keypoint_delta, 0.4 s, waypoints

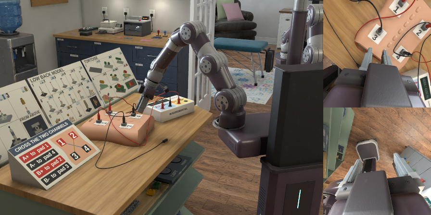R 613 546 1826, 0 100 0, 97 0 24, 94. L -104 648 1715, -41 91 -8, -21 -1 98, 30. Base. Camera 1600, 0 35 94, 100 0 0

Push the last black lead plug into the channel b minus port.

R500500500500500500500500500 L485479492559519513560519513 B500500500
